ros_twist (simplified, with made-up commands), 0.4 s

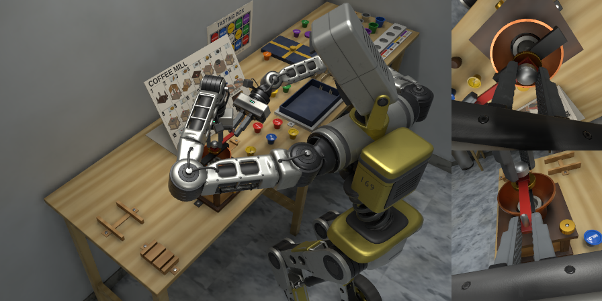R 365 205 190, -25 88 -41, 96 27 0, 14. L 340 299 208, 0 0 -100, 61 79 0, 24. Base. Camera -490 832 1140, 59 -41 -70, -57 -82 0

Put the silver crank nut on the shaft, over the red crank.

right_twist: {linear: {x: 0.000, y: 0.000, z: 0.000}, angular: {x: 0.00, y: 0.00, z: 0.00}}
right_gripper: {position: 0.012}
left_twist: {linear: {x: 0.000, y: 0.001, z: 0.000}, angular: {x: -0.01, y: 0.01, z: -0.01}}
left_gripper: {position: 0.039}
cmd_vel: {linear: {x: 0.000, y: 0.000}, angular: {z: 0.000}}
